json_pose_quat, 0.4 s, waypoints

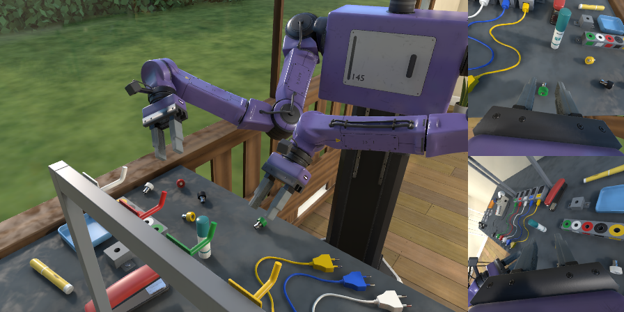R 589 -351 163, 60 56 -57, 32 -82 -46, 36. L 537 -138 49, 69 -24 -68, -32 -95 1, 39. Camera 1092 118 548, -74 -44 -51, -51 86 -1
{"right": {"position": [0.589, -0.351, 0.163], "rotation": [0.290, -0.883, -0.064, -0.363], "gripper": 0.036}, "left": {"position": [0.537, -0.138, 0.049], "rotation": [0.067, 0.905, -0.147, 0.393], "gripper": 0.039}}

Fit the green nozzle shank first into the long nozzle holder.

{"left": {"position": [0.553, -0.143, 0.052], "rotation": [0.022, 0.980, -0.121, 0.157], "gripper": 0.030}}
